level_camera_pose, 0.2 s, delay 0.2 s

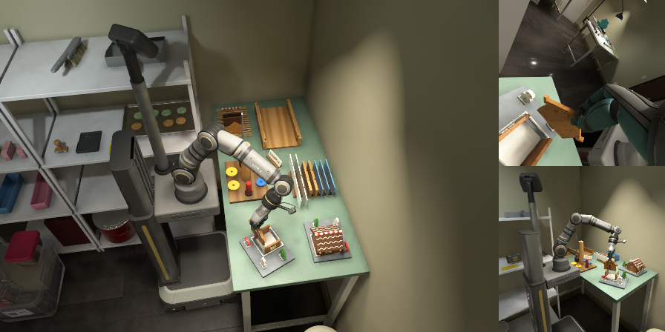R 19 1206 710, -7 99 9, -82 -1 -57, 0, tips 14 32 105, 13 48 106, 6 38 55. Base. Camera 2243, -1 77 64, 100 1 0
R505802427493599509418499443000t500500500i500500500m500500500 B500500500

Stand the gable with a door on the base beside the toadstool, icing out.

R505818425494599508415499447000t499506498i501493498
